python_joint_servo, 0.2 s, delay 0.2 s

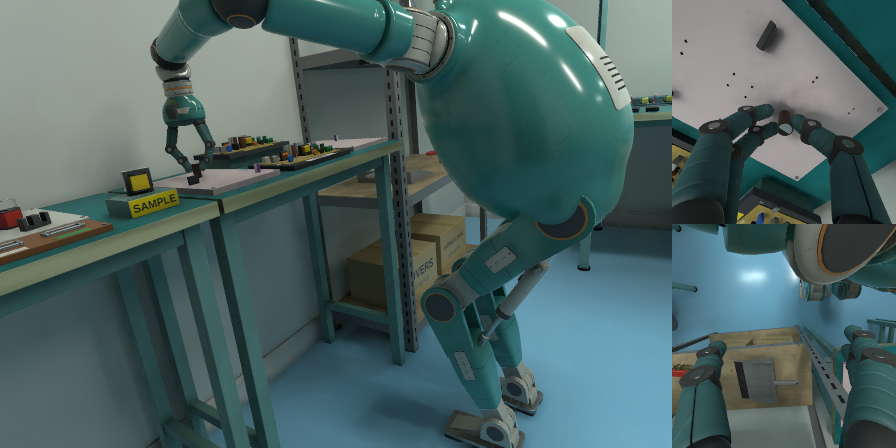R joints 73 128 2 132 -27 105 146, 221 -284 1037, -18 -1 -98, 0 100 -1, 126, tips 0 -75 146, 12 74 147, -12 74 147. L joints 130 100 -105 89 -74 81 50, 507 484 844, 0 0 -100, 80 60 0, 15, tips 0 16 146, 12 -19 146, -12 -12 148. Torso joints 331. Base. Camera -328 1003 949, 62 -73 -29, -78 -62 -12
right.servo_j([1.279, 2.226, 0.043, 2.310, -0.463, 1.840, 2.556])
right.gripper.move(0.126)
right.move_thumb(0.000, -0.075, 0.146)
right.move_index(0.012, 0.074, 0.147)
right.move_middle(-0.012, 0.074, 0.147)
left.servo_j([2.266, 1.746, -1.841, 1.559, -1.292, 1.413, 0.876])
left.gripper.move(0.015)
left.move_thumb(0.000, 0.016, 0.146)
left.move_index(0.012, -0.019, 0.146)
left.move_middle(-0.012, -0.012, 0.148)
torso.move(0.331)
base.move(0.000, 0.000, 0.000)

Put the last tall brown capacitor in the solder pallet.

left.servo_j([2.277, 1.749, -1.829, 1.557, -1.293, 1.436, 0.877])
left.gripper.move(0.000)
left.move_thumb(0.000, 0.011, 0.144)
left.move_index(0.012, -0.020, 0.147)
left.move_middle(-0.012, -0.005, 0.145)
